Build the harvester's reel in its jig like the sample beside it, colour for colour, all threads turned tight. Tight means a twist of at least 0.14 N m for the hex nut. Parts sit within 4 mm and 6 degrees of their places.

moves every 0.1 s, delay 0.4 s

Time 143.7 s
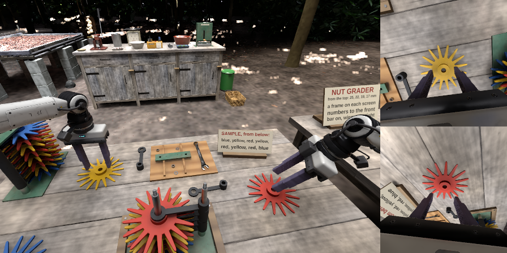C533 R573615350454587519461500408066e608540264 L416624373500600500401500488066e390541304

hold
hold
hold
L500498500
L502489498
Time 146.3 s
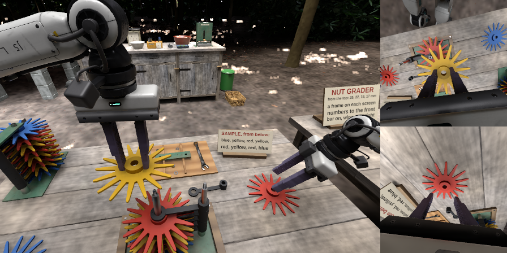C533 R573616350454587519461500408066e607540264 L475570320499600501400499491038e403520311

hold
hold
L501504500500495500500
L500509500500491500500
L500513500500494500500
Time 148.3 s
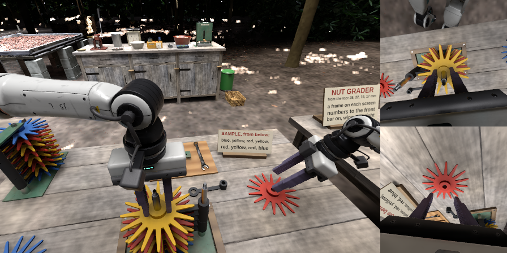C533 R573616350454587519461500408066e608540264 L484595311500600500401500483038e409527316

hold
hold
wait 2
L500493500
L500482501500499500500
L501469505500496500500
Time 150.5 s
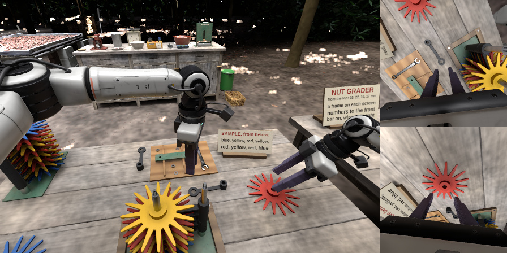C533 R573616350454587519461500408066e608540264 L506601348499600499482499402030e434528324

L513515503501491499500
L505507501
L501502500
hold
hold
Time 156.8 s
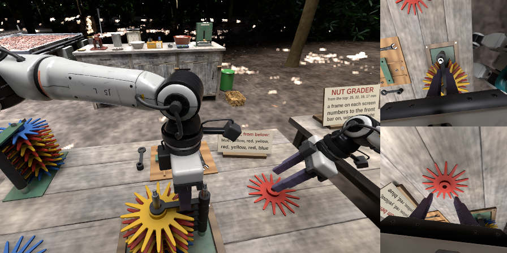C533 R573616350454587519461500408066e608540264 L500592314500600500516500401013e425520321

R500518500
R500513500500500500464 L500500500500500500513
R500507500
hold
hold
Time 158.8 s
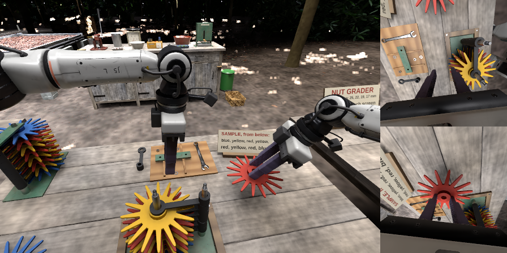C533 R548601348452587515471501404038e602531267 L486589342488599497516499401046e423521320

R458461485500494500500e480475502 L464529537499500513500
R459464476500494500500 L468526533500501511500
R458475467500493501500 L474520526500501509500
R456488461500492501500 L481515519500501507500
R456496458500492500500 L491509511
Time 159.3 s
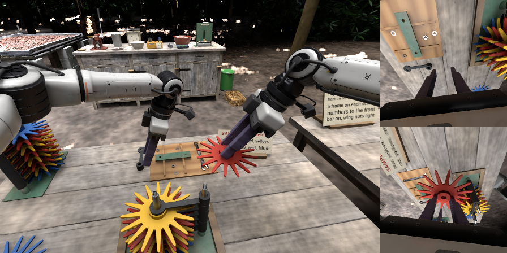C533 R524578346451587509482500402038e590519272 L464605364464593492517498401046e431529324

R456499458500492500500 L497503504
R460502462499493501500 L500500501
R466505468499494501500
R473506475500495501500
R481506482500496500500
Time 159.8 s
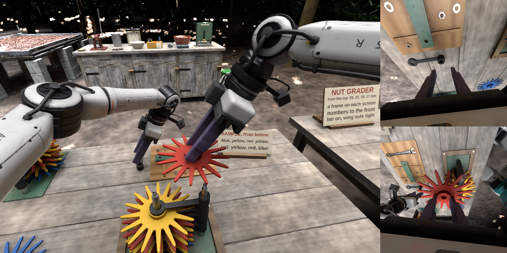C533 R500567328451587503495501400038e584509270 L452615377451587491516499401046e440538325

R490503491
R497501498
hold
hold
R501502500500496500500
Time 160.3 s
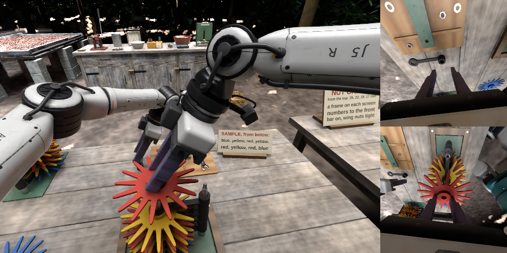C533 R484570313450587498505500400038e578506271 L452615377451587492516500401046e440538326

R501504500500493500500
R500504500500493500500
R500505500500494500500
R500509499
R500514500
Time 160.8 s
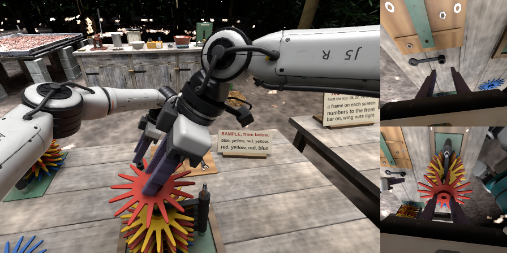C533 R482571311450587496509500400038e578507272 L452615377451587492516500401046e440537326

R500516500
R501517500
R500519500
R500522500
R500520500
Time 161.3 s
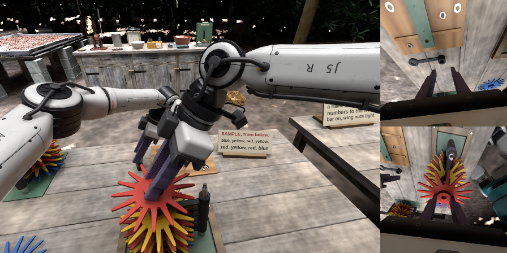C533 R482575311451587491517500401038e577511274 L452615377451587492516500401046e440537326

R500515500
R501508500
hold
hold
R500500500 L500509500
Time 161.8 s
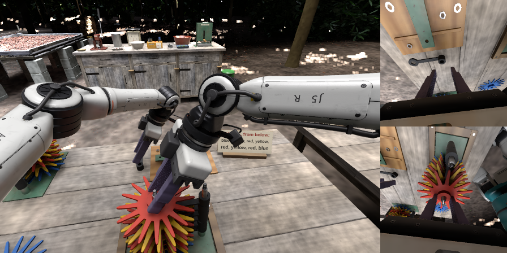C533 R482586311451587491517500401038e577515276 L452615377451587492516500401046e440537325

L500519500
L499523501500499500500
L499522501
L499518501
R500499500500499500518 L500513500501500500470
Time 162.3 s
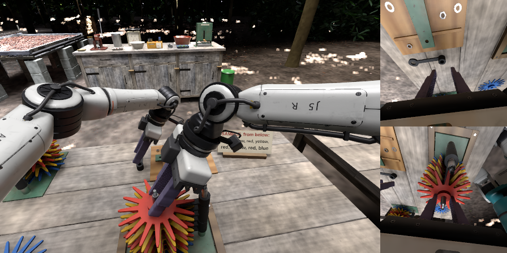C533 R482588311451587492517500401038e577516276 L452617377451587492516500401046e440538326

L501507500
R500500500 L500502500500500500500
hold
hold
hold
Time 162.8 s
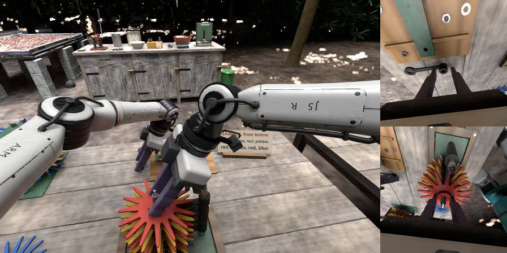C533 R482588311451587491517500402038e577516276 L451627377451587492517500401046e443544326

R501498500 L500498500
R504488501 L502487498500498500500
R511478502 L506475493500495500500
R528474505 L517466481500487500500
R544474506 L526462469500480500500
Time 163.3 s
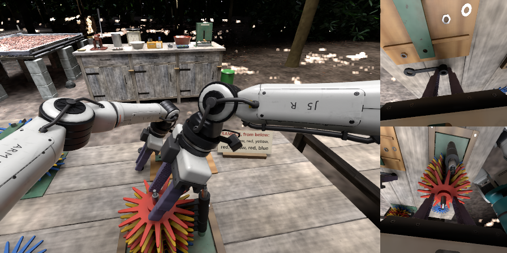C533 R482588311451587491518500402056e577517276 L451628377451587492517500401026e443545326

R553475502 L532459464499476500500
R555477495500500500494 L532458463499474501500e506479498
R556484490 L533458462499474501500e508472497
R558491487 L534459462499474500500e505471496
R559496485 L535459462499474500500e504471495
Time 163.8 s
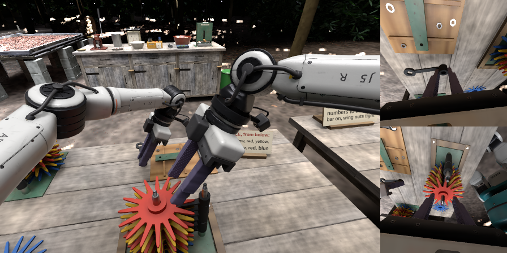C533 R497576313451587492517500402056e585513272 L460612368454587482539501408026e442538326

R559498484 L536460462499473500500e501474494
R559499485 L538463461500472500500
R559499485 L539466459499471499500
R559499485 L541470458499470499500
R558499485 L542474458499469500500
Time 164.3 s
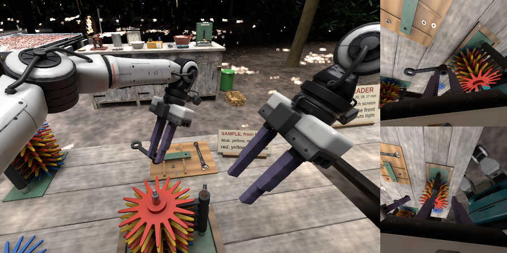C533 R529569307451587492517501401050e608512256 L478589347468587462577501437026e444523324

R554499487 L541479461499470500500e491483493
R547500489 L536484466499473499500
R537500491 L529491473499479499500
R528500493 L522496480499485499500
R515500496 L512498489499491500500
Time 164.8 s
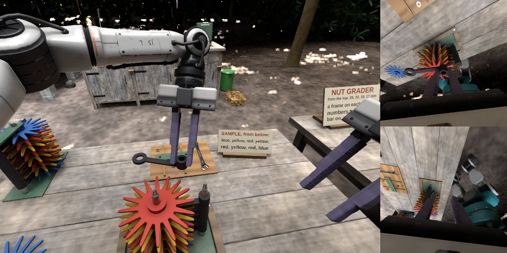C533 R561568298450586492517501401050e624517237 L500572325492587451599501486026e440513321

R505500499 L504499497500497500500
hold
hold
L500505500
L500510500
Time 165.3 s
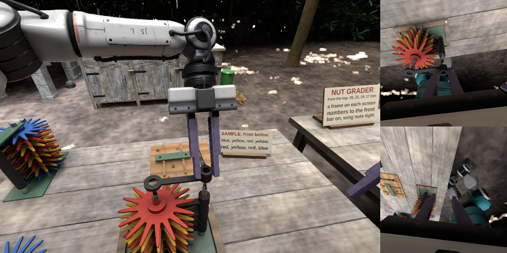C533 R576568294451587492517500402050e628520228 L511569314507586450599501516026e437508318

L500512500
L500511501
L500511500
L500511500
L500511500
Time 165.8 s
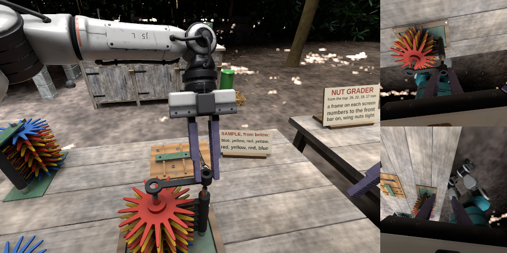C533 R576568294451587492517500402050e628520228 L511572314507586450599500515026e437508319

L500511500
L499512500
L500512500
L500511500
L500508500
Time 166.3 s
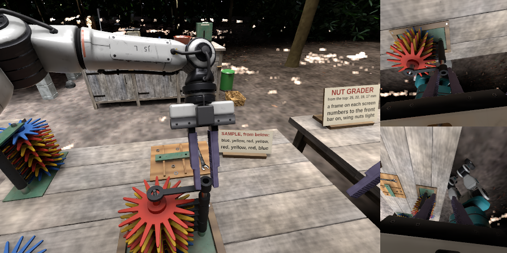C533 R576568294451587492517500402050e628520228 L511577314507586450599500515026e437511320

L500504500
hold
hold
L500500500500500500514
hold
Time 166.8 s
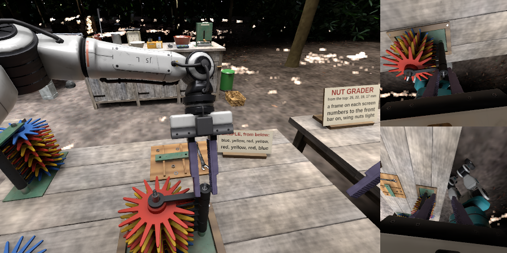C533 R576568294451587492517500402050e628520228 L511583314507586450599500515026e437513321

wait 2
L500498500500500500526
L499487500500499500500
L495475499501498500500
L480469496502494500500e473482488
L464471493502489500500e454483482
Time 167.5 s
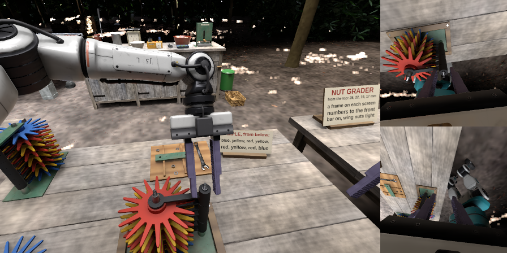C533 R576568294451587492517500402050e628520228 L511583314507587450599500515040e437514321

L452481492502485501500
L445493490503483501500
L442502489503483502500
L442507489502483502500
L443514490502483503500
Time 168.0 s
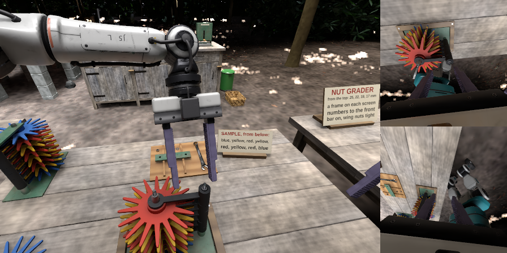C533 R576568294451587492517500402050e628520228 L503571312512588454597500525066e425507316

L443520491502483503500
L446525491502484503500
L447528491502484504500
L446530491502484504500
L447531491502485504500
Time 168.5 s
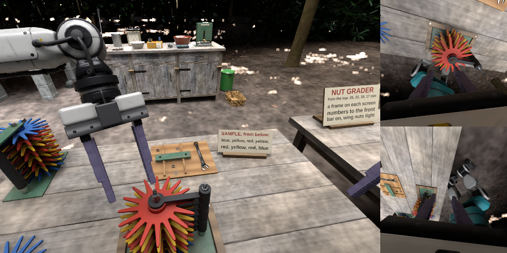C533 R576568294451587492517500402050e628520228 L475571307523590464585499552066e389517297

L447531491502485504500e489544441
L446531491501484504500e492523435
L445531490501484505500e496507435
L445530491501484505500e499492438
L445530491501484505500e502479443
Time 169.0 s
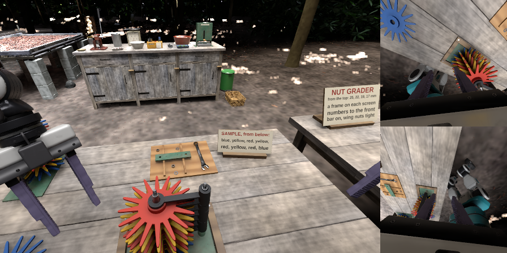C533 R576568294451587492517500402050e628520228 L444587302530593477563499578066e371550270

L446529491501485505500e505482451
Re499497500 L449527492501486504500e508494462
L455524493501487504500e508500472
L464520493500489504500e507503480
L473515495500492503500
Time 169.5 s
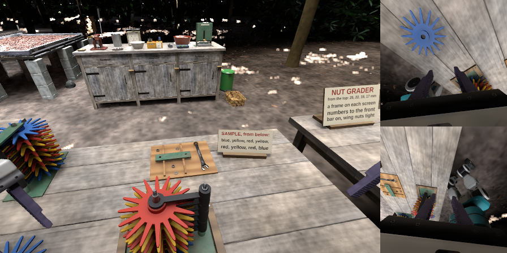C533 R576568294451587492517500402050e628520228 L415604297530595489536500593066e369553235

L485508498
L495503499500499501500
hold
hold
L500509500
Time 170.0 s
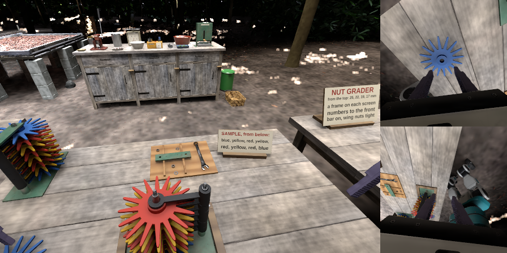C533 R576568294451587492517500402050e628519228 L393616293526596496515500599066e373552221

L500518500
L501522500
L501522501e501507500
L500519500e501507501
L500513500500500500464
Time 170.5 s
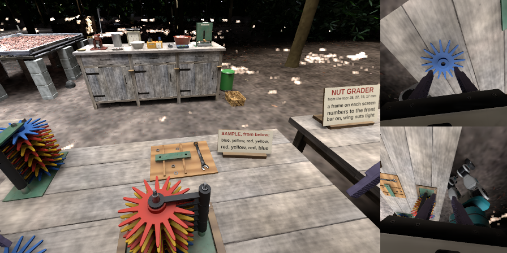C533 R576568294451587492517500402050e628519228 L391618293525597496514500599066e373552221

L500506500
R500500500 L500502500
hold
L500500500
hold
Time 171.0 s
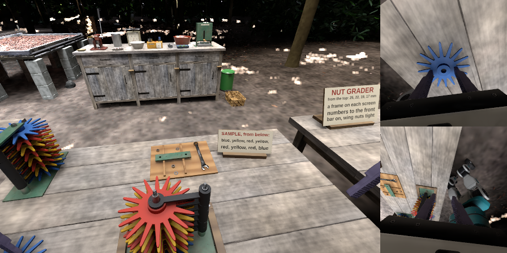C533 R576568294451587491517500402050e628519228 L392628293526597496514500599066e373554221

L500498500
L502488500500501500500
L507477499500504500500
L520468497500514500500e497494505
L533463496500523500500e495496514
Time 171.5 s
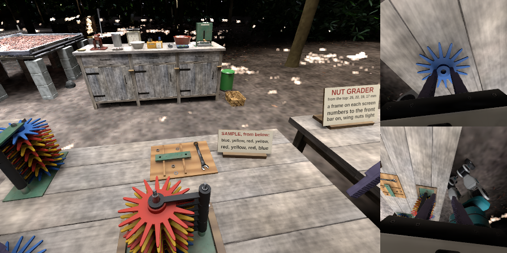C533 R576568294451587492517500402050e628519228 L392629293525597496514500599038e373554221

L539461495500527500500
L540461495499528499500e489482526
L540460494499528499500e489476532
L540460494499529499500e491477539
L540460495499529499500e493480547
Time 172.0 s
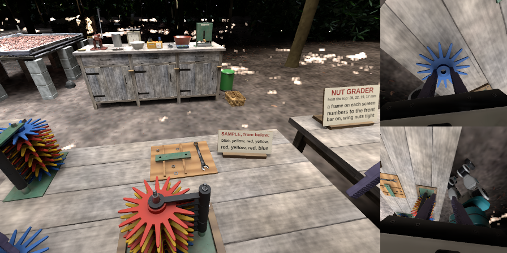C533 R576568294451587491517500402050e628520228 L402614292523597491538500592038e372552224

L541461496499528499500
L541461496499528499500
L540461496499528499500
L537464496499526499500
L532468497499522499500
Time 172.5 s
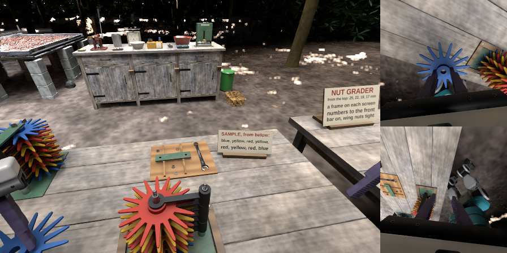C533 R576568294451587492517500402050e628519228 L422594289515597480578501563038e367541243

L526473498499518499500
L520480498499514499500
L512489499499508499500
hold
hold
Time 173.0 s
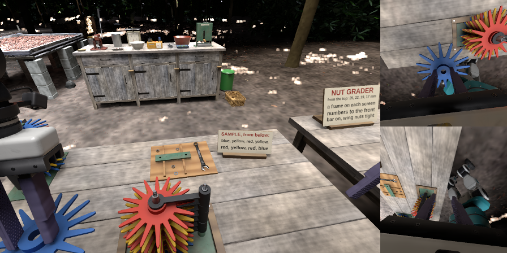C533 R576569294451587491517500402050e628520228 L443573287503597475599501515038e374537280

hold
B500500499
B500500490
B500500473
R501500499 B500500456
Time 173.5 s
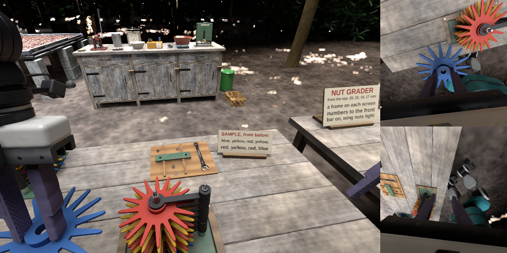C533 R576569294451587492517500402050e628520228 L447569286501596474600500504038e380535291

B500500445
L501500500 B500500440
B500500443
L500500500501500500500 B500500453
B500500469
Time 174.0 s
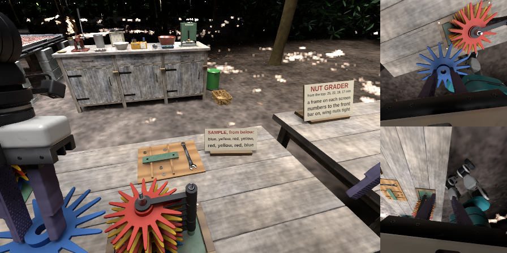C533 R576569294451587491517500402050e628520231 L447569286501596474600500505038e378535288

B500500487
R499500501 L499500500
hold
hold
hold
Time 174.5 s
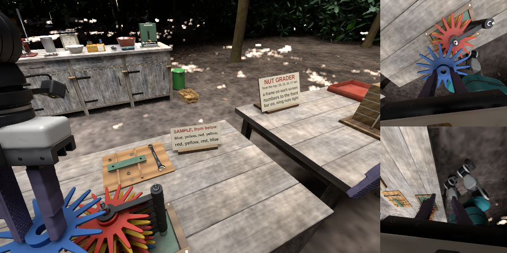C533 R576569294451587492517500402050e628520228 L447569286501597474600500505038e379535290

L508503511
L516505524
L522507531
L523507532
L520506527
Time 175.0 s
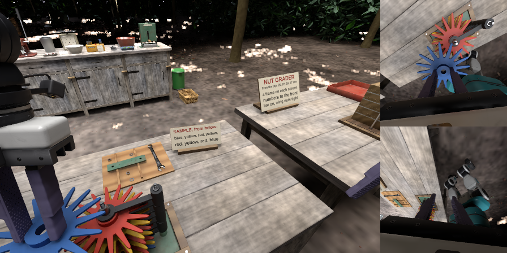C533 R576569294451587492517500402050e628520228 L448569287501597475600500505038e379535290

L514506520500500499500
L508510511
L502514503
L500516500
L500515500
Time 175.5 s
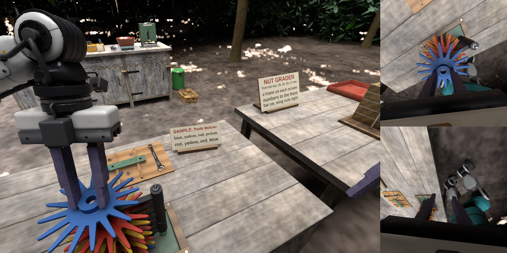C533 R576569294451587492517500402050e628520228 L458573302501596474600501504038e389535303

L500514500
L500511499
L500506500
L500502500
hold
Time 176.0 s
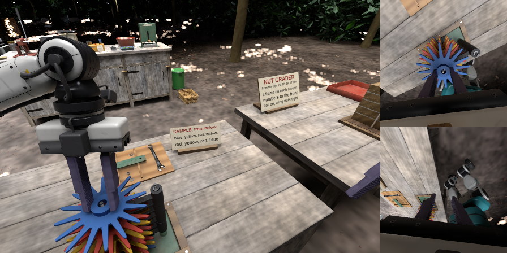C533 R576569294451587492517500402050e628520228 L459580304501596474600500504038e390538303

hold
L501500500500500500518
hold
hold
hold
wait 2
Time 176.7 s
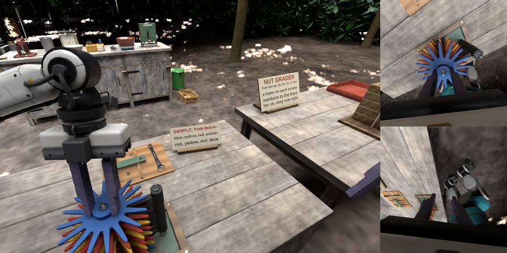C533 R576569294451587492517500402050e628520228 L459583304501596474600500504038e389539302

L499498500500501500500
L499489503500502500500
L498481509501504500500
L493484527503511500500e507491506
L488492544504519500500e509488507
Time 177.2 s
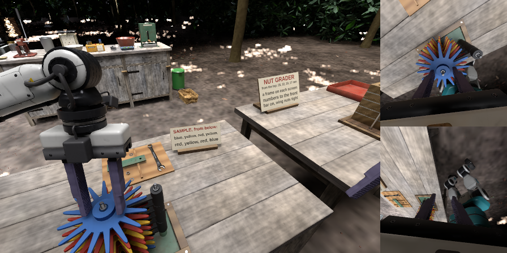C533 R576569294451587492517500402050e628520228 L460583304501596474600500504056e389539303

L485500553505524500500e506488505
L485507555506525499491e506488504
L485515554506524498500e504496503
L486523553506523498500e504505504
L487530550505522498500e505507505
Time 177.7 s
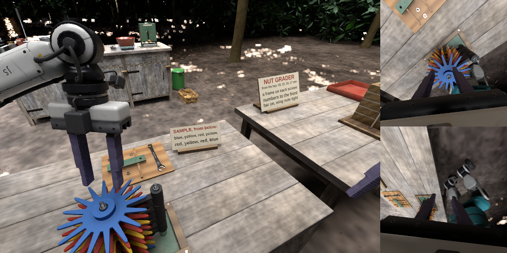C533 R576568294451587492517500402050e628520228 L457576315497597477599500487056e392535305

L488534548505521498500
L489536546505521497500
L490537545505521497500
L490538544504520497500
L490537543504519496500
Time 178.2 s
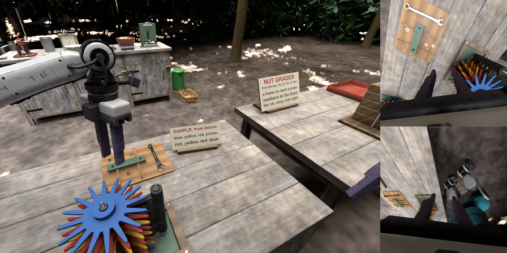C533 R576569294451587492517500402050e628520228 L449585343493599488584499446047e395534308

L491533539504517496500
L492529534503515497500
L494524527503513498500
L496518521502510498500
L497510512
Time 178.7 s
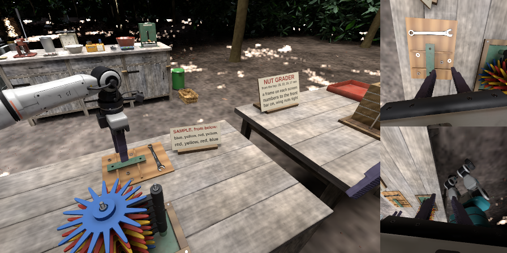C533 R576569294451587492517500402050e628520228 L443607370497600496556499417047e400540311

L499503504501501500500
hold
hold
L499510500
L499519501
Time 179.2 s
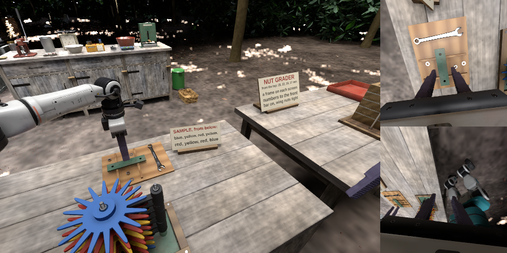C533 R576569294451587492517500402050e628520228 L440616381500600499540499409047e405544315

L498524501
L499523501
L499518500
L500513500500500500477
hold
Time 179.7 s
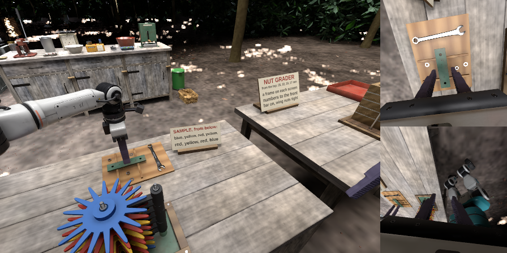C533 R576569294451587492517500402050e628520228 L440621381500600499540500409047e406546315

L500502500
hold
hold
hold
L500498500
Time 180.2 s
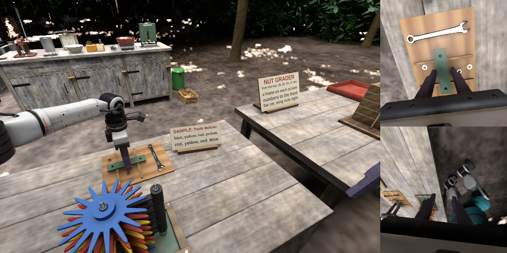C533 R576569294451587492517500402050e628520228 L440629381500600499540499409047e407549315

L501488498
L503476494
L508467483
L514463471
L517460464
L518459462
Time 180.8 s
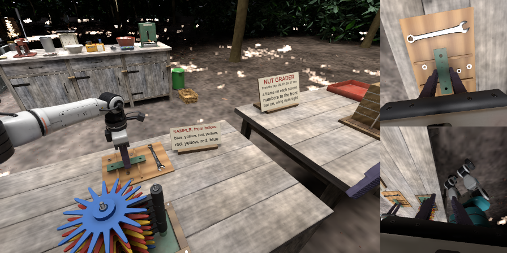C533 R576569294451587491517500402050e628520228 L440627381500600499541499409035e406548315

Re500500500 L518460462e487485490
L518460461
L518460461
L518460461
L518461460
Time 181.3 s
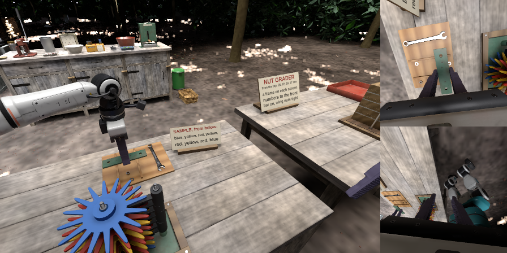C533 R576569294451587491517500402050e628520228 L447607366499600500541501409035e397542310

L518463460
L517469463
L516476467
L513482473
L510487480
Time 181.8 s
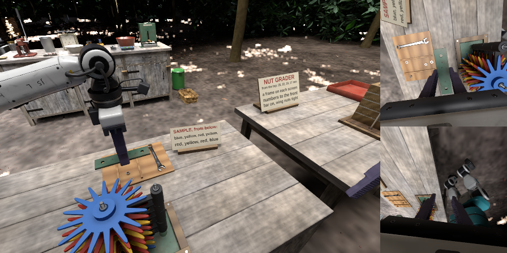C533 R576569294451587491517500402050e628520228 L456586344500600500541501409035e394535307

L506493489
L502498496500500500500
hold
hold
L506501489
